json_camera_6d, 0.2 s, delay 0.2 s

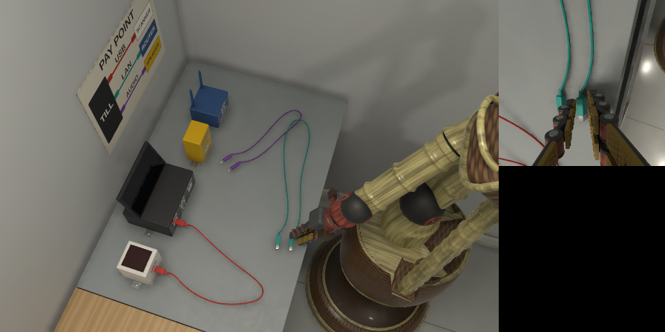R 146 208 1435, -45 37 81, 88 32 34, 17. Camera 1408, -1 -47 -88
{"arm": {"position": [0.146, 0.208, 1.435], "rotation": [0.133, -0.871, 0.473, 0.883, 0.320, 0.343], "gripper": 0.017}}

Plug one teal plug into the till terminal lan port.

{"arm": {"position": [0.141, 0.214, 1.449], "rotation": [0.124, -0.872, 0.473, 0.885, 0.313, 0.345], "gripper": 0.017}}
